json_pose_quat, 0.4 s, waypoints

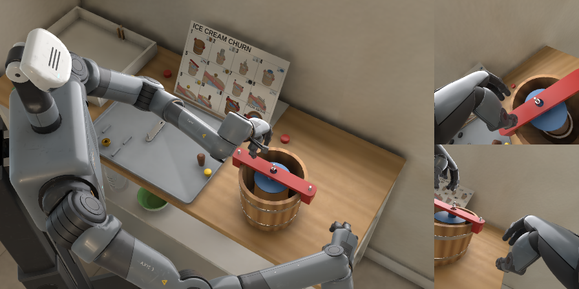R 694 -237 242, 4 49 -87, 68 62 38, 39, tips 17 19 124, 26 75 125, 6 75 124, -13 40 67. L 581 84 289, 1 0 -100, -72 -70 -1, 42, tips 17 -17 123, 26 -75 125, 6 -75 124, -13 -40 67. Base. Camera 260 -834 1572, 12 59 -79, 97 -23 -2
{"right": {"position": [0.694, -0.237, 0.242], "rotation": [0.073, -0.362, -0.897, -0.243], "gripper": 0.039, "thumb": [0.017, 0.019, 0.124], "index": [0.026, 0.075, 0.125], "middle": [0.006, 0.075, 0.124], "ring": [-0.013, 0.040, 0.067]}, "left": {"position": [0.581, 0.084, 0.289], "rotation": [0.001, -0.921, 0.390, -0.007], "gripper": 0.042, "thumb": [0.017, -0.017, 0.123], "index": [0.026, -0.075, 0.125], "middle": [0.006, -0.075, 0.124], "ring": [-0.013, -0.040, 0.067]}, "base": [0.000, 0.000, 0.000]}

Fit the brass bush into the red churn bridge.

{"right": {"position": [0.694, -0.235, 0.242], "rotation": [0.072, -0.362, -0.897, -0.242], "thumb": [0.017, 0.018, 0.124], "middle": [0.006, 0.075, 0.125], "ring": [-0.013, 0.041, 0.068]}, "left": {"position": [0.515, 0.179, 0.274], "rotation": [0.001, -0.938, 0.346, -0.003], "gripper": 0.035, "thumb": [0.017, -0.019, 0.124], "middle": [0.006, -0.074, 0.125], "ring": [-0.013, -0.040, 0.066]}}
